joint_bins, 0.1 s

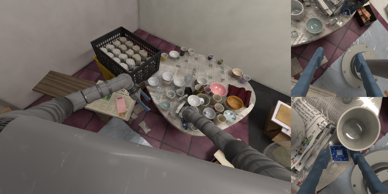R joints 27 17 -63 50 46 -67 121, 461 -234 28, 8 -15 -99, -88 -47 0, 51. L joints 29 34 -54 87 95 -74 -25, 463 91 248, -4 -57 -82, -96 -19 18, 76. Camera 86 16 991, 50 12 -86, 23 -97 0

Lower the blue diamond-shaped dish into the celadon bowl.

128 128 128 128 128 128 127 22 128 128 128 128 128 128 128 157
